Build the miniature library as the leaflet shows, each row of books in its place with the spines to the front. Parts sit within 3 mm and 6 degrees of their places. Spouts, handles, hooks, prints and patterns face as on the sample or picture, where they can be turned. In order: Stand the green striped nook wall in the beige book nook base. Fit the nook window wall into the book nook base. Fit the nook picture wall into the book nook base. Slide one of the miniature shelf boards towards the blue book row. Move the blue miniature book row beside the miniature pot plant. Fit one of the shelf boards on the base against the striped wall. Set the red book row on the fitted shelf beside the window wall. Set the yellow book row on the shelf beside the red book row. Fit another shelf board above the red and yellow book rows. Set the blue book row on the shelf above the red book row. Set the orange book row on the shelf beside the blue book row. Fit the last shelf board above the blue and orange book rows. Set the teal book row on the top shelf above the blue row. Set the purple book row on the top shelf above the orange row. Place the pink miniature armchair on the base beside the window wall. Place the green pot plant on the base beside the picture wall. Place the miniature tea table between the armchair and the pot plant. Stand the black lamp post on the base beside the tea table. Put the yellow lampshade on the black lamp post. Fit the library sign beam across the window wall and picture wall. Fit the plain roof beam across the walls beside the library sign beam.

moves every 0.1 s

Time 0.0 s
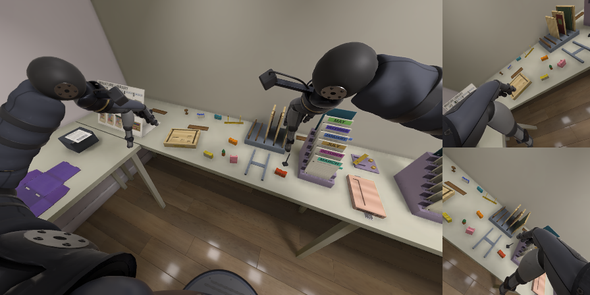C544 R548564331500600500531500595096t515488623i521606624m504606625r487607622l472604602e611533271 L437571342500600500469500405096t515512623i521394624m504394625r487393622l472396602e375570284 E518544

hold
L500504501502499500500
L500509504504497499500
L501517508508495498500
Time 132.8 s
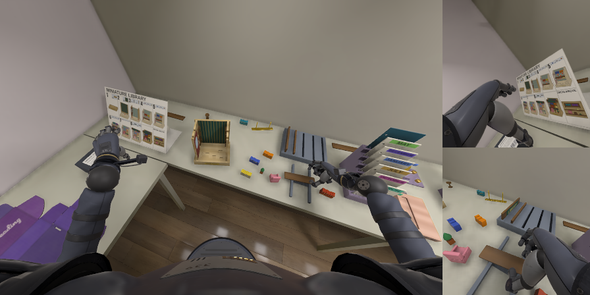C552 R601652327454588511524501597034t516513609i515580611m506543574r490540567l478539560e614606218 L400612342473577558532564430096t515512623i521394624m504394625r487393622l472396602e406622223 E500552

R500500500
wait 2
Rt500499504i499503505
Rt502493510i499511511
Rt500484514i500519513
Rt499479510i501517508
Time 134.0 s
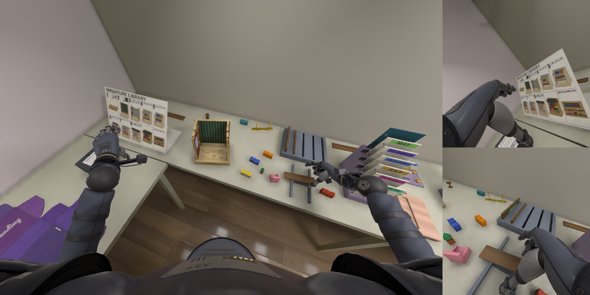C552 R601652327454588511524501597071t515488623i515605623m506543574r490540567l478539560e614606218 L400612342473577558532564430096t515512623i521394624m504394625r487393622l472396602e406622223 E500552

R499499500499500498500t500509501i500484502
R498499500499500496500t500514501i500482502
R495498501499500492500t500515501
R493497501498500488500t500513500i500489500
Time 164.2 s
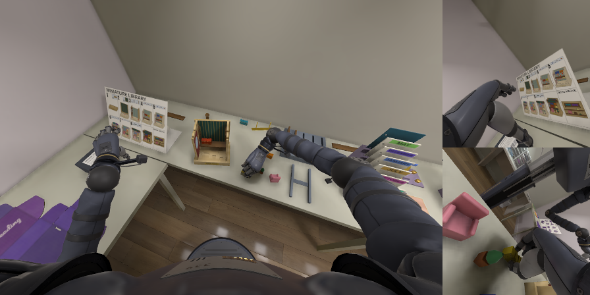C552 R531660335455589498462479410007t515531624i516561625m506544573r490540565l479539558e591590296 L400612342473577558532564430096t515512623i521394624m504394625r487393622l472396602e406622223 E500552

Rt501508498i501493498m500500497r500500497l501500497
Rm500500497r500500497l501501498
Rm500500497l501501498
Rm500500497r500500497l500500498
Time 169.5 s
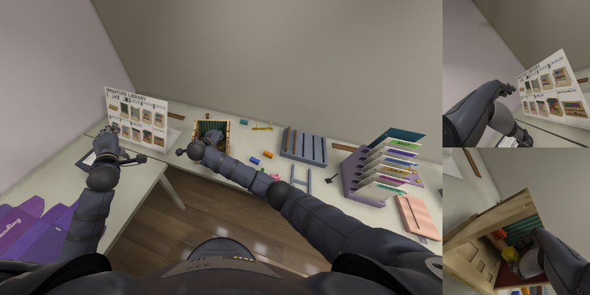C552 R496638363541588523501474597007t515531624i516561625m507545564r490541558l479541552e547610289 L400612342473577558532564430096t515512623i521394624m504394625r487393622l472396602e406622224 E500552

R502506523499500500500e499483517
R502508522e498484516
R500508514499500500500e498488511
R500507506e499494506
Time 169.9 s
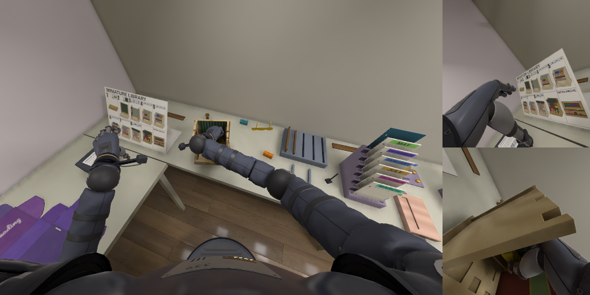C552 R496642371542588522501476597007t515531624i516561625m507545564r490541558l479541552e546603295 L400612342473577558532564430096t515512623i521394624m504394625r487393622l472396602e406622223 E500552

R500504502e501498503
hold
hold
hold
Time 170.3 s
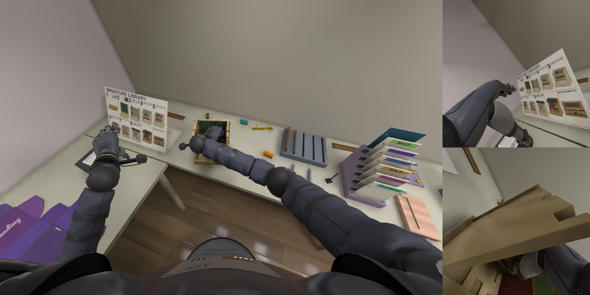C552 R496643371542588522501476597007t515531624i516561625m507545564r490541558l479541552e546603296 L400612342473577558532564430096t515512623i521394624m504394625r487393622l472396602e406622223 E500552

Rt501504499i500497499
Rt500499500i500499500
Rt500498500i500501500
Rt500497500i500503500
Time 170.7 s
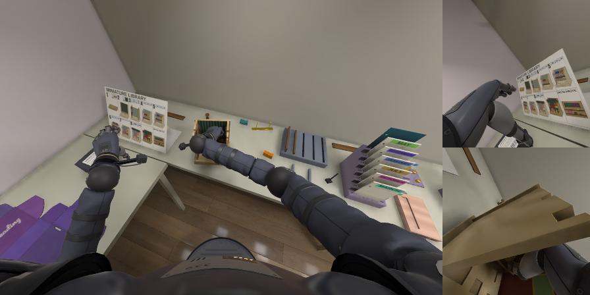C552 R496643371542588522501476597009t516530624i516562625m507545564r490541558l479541552e546603296 L400612342473577558532564430096t515512623i521394624m504394625r487393622l472396602e406622224 E500552

Rt500497500i500504500
Rt500496500i500506500m500500502r500500502l500500502
Rm500499505l500498503
Rm500500504r500497504
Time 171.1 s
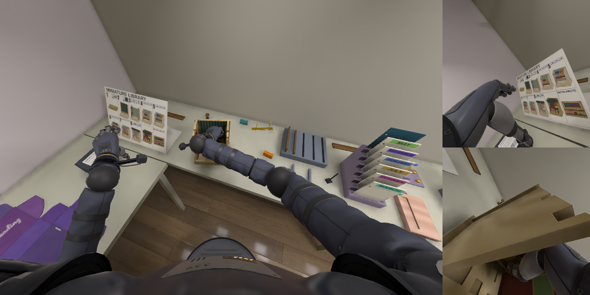C552 R496643371542588522501476597016t515525624i516568625m507545566r490541559l479540554e546603296 L400612342473577558532564430096t515512623i521394624m504394625r487393622l472396602e406622224 E500552

Ri499501500m500500506r500498504l501498503
Ri499501500m500499505
R500496500r500500502
R500489500m500500502r500500502l500500502e504491507
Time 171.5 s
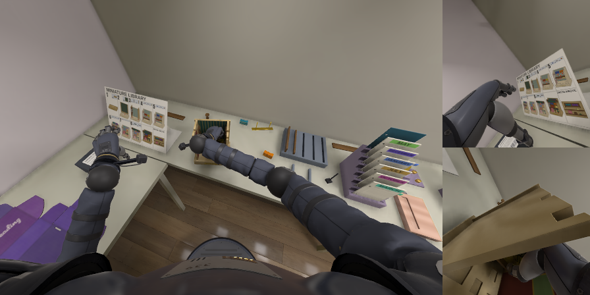C552 R496642371542588522501476597016t515525624i515569625m507543573r490539563l479538557e546603296 L400612342473577558532564430096t515512623i521394624m504394625r487393622l472396602e406622224 E500552

R500483498m500500502e507486512
R500481495e509485512
R500485494r500501501l500501501e507489509
R500490495
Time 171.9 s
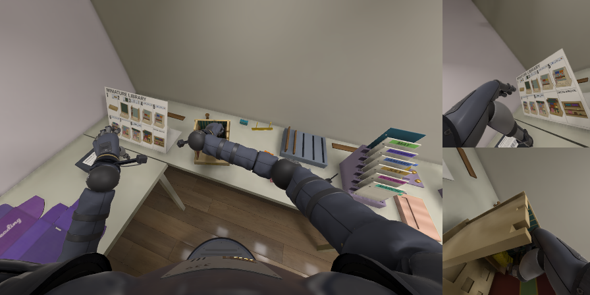C552 R496635370541588522501475597016t515525624i515569625m507543574r490539565l479538559e549597301 L400612342473577558532564430096t515512623i521394624m504394625r487393622l472396602e406622223 E500552

R500495496r500501501
hold
hold
hold
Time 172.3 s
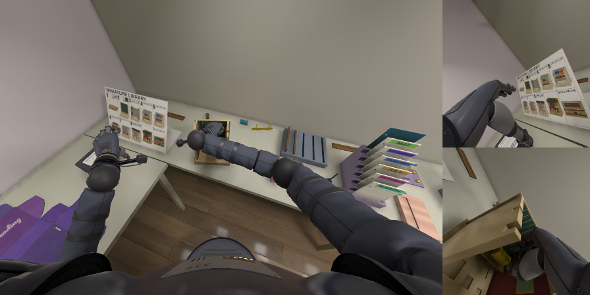C552 R496634369542588522501476597017t515525624i515569625m507543574r490540566l479539559e550597301 L400612342473577558532564430096t515512623i521394624m504394625r487393622l472396602e406622223 E500552

R499498498500497499500t500492500i500508500
R497496495500494497500
R495493492500490495500i500506500
R494490490501487494500
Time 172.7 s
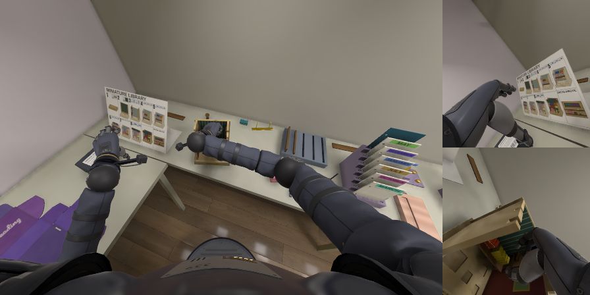C552 R494632367544586527489476596028t515517624i515577625m507543575r490540566l479539559e552597301 L400612342473577558532564430096t515512623i521394624m504394625r487393622l472396602e406622223 E500552

R493489488501486494500
R493488488501485493500
R493487489502484493500
R495486490502484493500
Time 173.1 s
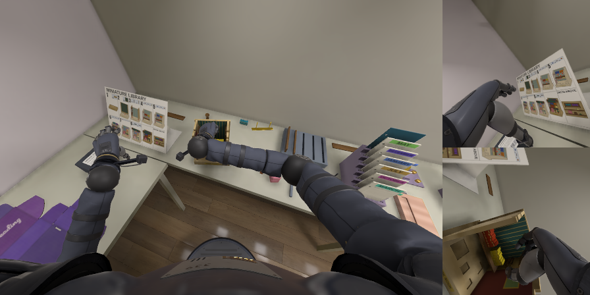C552 R492626362544581539465476590028t515517624i515577625m507543575r490540566l479539559e557595302 L400612342473577558532564430096t515512623i521394624m504394625r487393622l472396602e406622223 E500552

R495485493502485494500e514489507
R497484497503485494500
R499484501503484494500
R501485504503485494500
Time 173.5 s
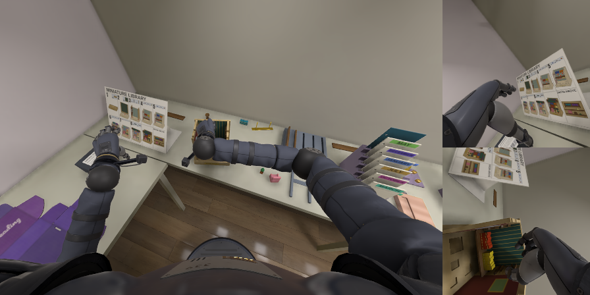C552 R490619362541574553443476578028t515517624i515577625m507543575r490540566l479539559e564590305 L400612342473577558532564430096t515512623i521394624m504394625r487393622l472396602e406622223 E500552

R502488507503488495500
R502491506502491497500
R501494505501494498500
R501497503501497499500
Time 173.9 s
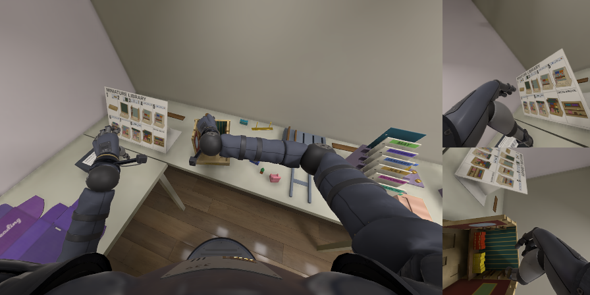C552 R491615365538571559432477570028t515517624i515577625m507543575r490540566l479539559e569587306 L400612342473577558532564430096t515512623i521394624m504394625r487393622l472396602e406622223 E500552

hold
R500499500500499500500
hold
hold
L500499500
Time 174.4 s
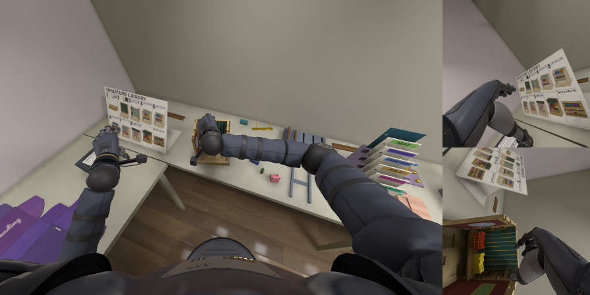C552 R491615365537571560432477569028t515517624i515577625m507543575r490540566l479539559e569586306 L400612342473577558532564430096t515512623i521394624m504394625r487393622l472396602e406622223 E500552

R500495500e500493500 L500495500e500494500
R500487500e500485500 L500487500e500486500
R501479500e500479500 L500479500e500480500
R501476499e500478500 L500476499e500478501
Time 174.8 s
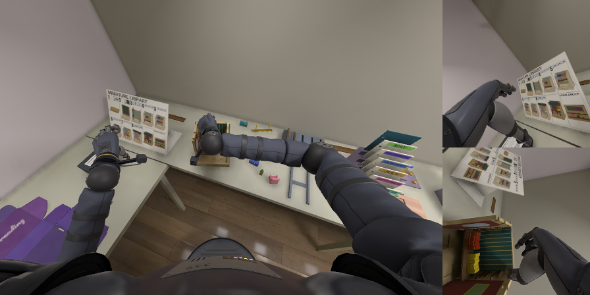C552 R491615365537571560432477569028t515517624i515577625m507543575r490540566l479539559e570585306 L400612342473577558532564430096t515512623i521394624m504394625r487393622l472396602e406621224 E500552

R500476499e500478500 L500476499e500478500
R500482500e499480500 L500481500e501479499
R500490500e500487500 L500490500e501487499
Le501496499
